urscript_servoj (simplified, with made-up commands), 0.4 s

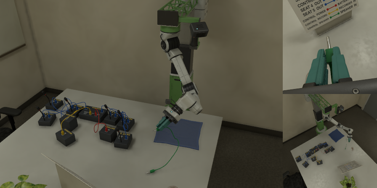R joints -53 43 39 75 -71 -72 -127, 964 132 350, 65 -52 -55, -63 -78 -1, 14. Torso joints 561. Base. Camera 2142 511 1314, -79 -33 -51, -36 93 -3
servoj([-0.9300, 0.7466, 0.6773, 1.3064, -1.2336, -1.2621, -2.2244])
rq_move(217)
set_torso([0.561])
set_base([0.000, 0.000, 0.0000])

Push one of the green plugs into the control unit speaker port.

servoj([-0.9517, 1.0105, 0.5858, 1.1256, -1.5099, -1.5733, -2.0647])
rq_move(255)
